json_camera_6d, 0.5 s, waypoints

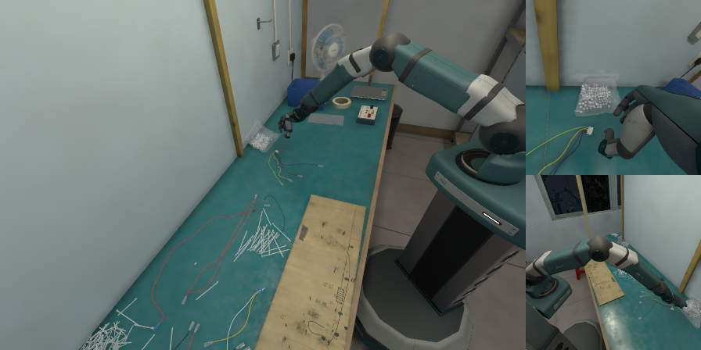R 95 -190 1190, -19 79 59, -35 -62 71, 17, tips 17 24 107, 17 69 108, 6 44 74. Camera 775, -8 -73 -68
{"arm": {"position": [0.095, -0.190, 1.190], "rotation": [-0.918, 0.066, -0.392, -0.347, -0.615, 0.708], "gripper": 0.017, "thumb": [0.017, 0.024, 0.107], "index": [0.017, 0.069, 0.108], "middle": [0.006, 0.044, 0.074]}}

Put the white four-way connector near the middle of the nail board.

{"arm": {"position": [0.096, -0.154, 1.222], "rotation": [-0.915, 0.072, -0.397, -0.355, -0.612, 0.707], "gripper": 0.017, "thumb": [0.017, 0.024, 0.107], "index": [0.016, 0.069, 0.108], "middle": [0.006, 0.044, 0.075]}}
